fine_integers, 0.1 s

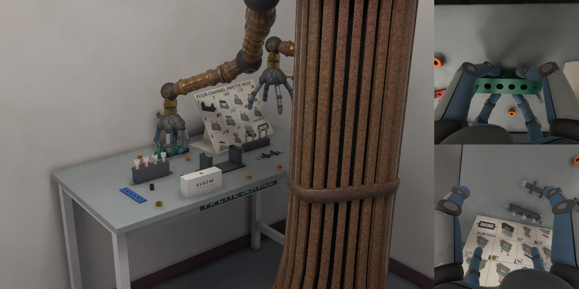R 665 -10 202, 0 0 -100, 0 100 0, 195, tips 0 -110 179, 109 0 179, 0 109 179, -109 0 179. L 656 482 21, 0 0 -100, 93 -37 0, 60, tips 0 41 178, 37 6 177, -5 -39 177, -40 -6 177. Base. Camera -1631 800 909, 91 -21 -35, -23 -97 -1
66483,-968,20211,0,-31393,14,19540,0,-10957,17893,10937,2,17900,0,10938,17899,-10937,2,17900,65590,48192,2078,-25988,-17592,-29,6011,0,4112,17770,3740,586,17689,-507,-3859,17690,-3965,-585,17706,0,0,0

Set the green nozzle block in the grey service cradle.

66478,-960,20206,1,-31404,3,19540,0,-10955,17894,10935,2,17900,0,10935,17900,-10935,2,17900,65451,48035,3380,-25991,-17585,-37,4507,0,2406,17054,1637,-561,16691,435,-1656,16689,-1666,766,16606,3,-6,2
